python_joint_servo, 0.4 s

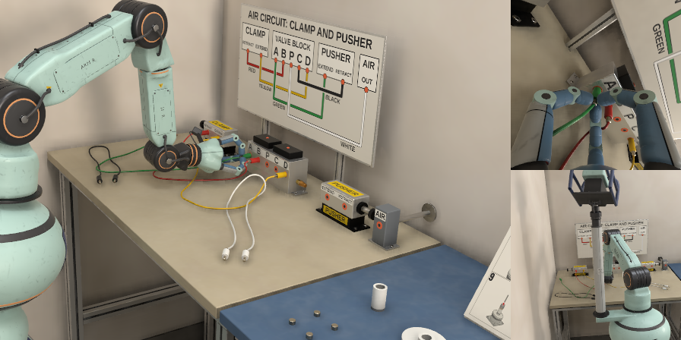R joints -17 54 111 18 -74 56, 632 126 50, 99 -2 -17, 7 -87 49, 8, tips 0 -13 132, 10 5 131, -11 6 132. Torso joints 278. Base. Camera -369 -1399 671, 53 78 -34, 83 -55 4
arm.servo_j([-0.292, 0.942, 1.942, 0.319, -1.294, 0.974])
arm.gripper.move(0.008)
arm.move_thumb(0.000, -0.013, 0.132)
arm.move_index(0.010, 0.005, 0.131)
arm.move_middle(-0.011, 0.006, 0.132)
torso.move(0.278)
base.move(0.000, 0.000, 0.000)

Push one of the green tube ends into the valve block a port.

arm.servo_j([-0.296, 0.908, 1.981, 0.325, -1.280, 0.973])
arm.gripper.move(0.027)
arm.move_thumb(0.000, -0.020, 0.133)
arm.move_index(0.017, 0.010, 0.133)
arm.move_middle(-0.020, 0.012, 0.133)
